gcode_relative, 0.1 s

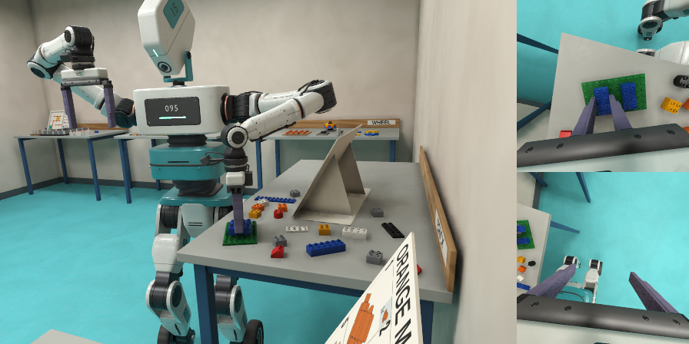R 319 -191 336, 0 0 -100, 0 -100 0, 128. L 382 285 37, 0 0 -100, -98 -22 0, 30. Base. Camera 1298 553 411, -95 -21 -22, -21 98 -5

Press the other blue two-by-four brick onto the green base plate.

T2 G91 G1 X0.0 Y0.0 Z0.0 A0.0 B0.0 C0.0 S20.5
